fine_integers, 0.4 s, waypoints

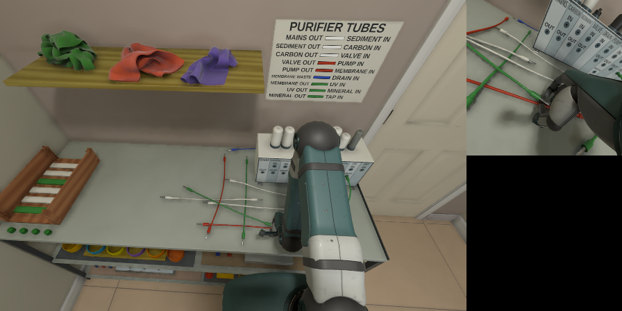R 400 21 823, 5 21 -98, 96 -29 -1, 10, tips 18 29 107, 17 65 108, 7 43 74. Base. Head 2 48. Camera 18 176 1710, 67 2 -74, 4 -100 0
39978,2052,82317,-24087,-17757,-2529,1035,1780,2893,10653,1749,6510,10750,670,4346,7364,0,0,0,356,8386

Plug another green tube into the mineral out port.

43024,3267,80535,-23938,-15468,-1506,1063,1798,2840,10570,1741,6485,10738,670,4352,7381,5,0,3,354,8385
